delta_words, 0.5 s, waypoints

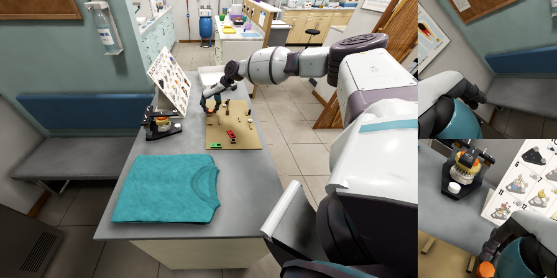R 12 540 771, 0 100 0, -99 0 13, 23, tips 22 36 153, 34 79 155, 9 79 155. L -565 110 209, 0 100 0, 73 1 -68, 119, tips 22 14 152, 30 -130 154, 6 -130 154. Base. Head -47 45. Camera 575, 0 71 70, 100 0 0

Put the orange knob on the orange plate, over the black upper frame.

R left 6 up 36 near 4 ccw 2 close 15t501510498i499496499m500496498 L right 0
